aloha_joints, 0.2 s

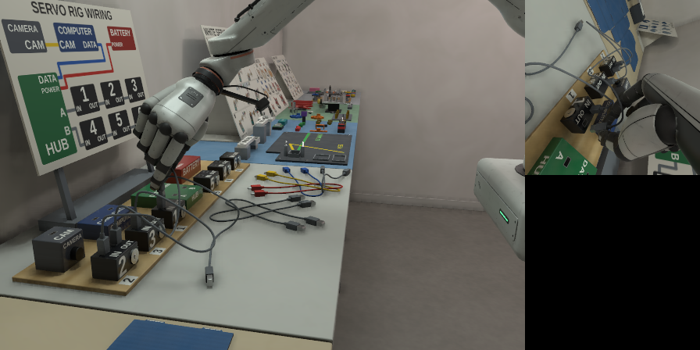R joints 12 44 84 -103 -59 42, 782 3 95, 52 0 -86, 0 100 0, 0, tips 29 58 175, 32 89 178, 8 53 98, -14 52 85, -30 52 79. Torso joints 584. Base. Camera 396 795 344, 21 -94 -28, -98 -22 1
[0.211, 0.762, 1.471, -1.799, -1.025, 0.735, 0.00, 0.029, 0.058, 0.175, 0.032, 0.089, 0.178, 0.008, 0.053, 0.098, -0.014, 0.052, 0.085, -0.030, 0.052, 0.079, 0.584, 0.000, 0.000, 0.000]

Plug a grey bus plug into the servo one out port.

[0.239, 0.773, 1.485, -1.710, -1.081, 0.692, 0.00, 0.031, 0.072, 0.170, 0.030, 0.075, 0.174, 0.008, 0.053, 0.098, -0.014, 0.051, 0.086, -0.029, 0.052, 0.079, 0.584, 0.000, 0.000, 0.000]
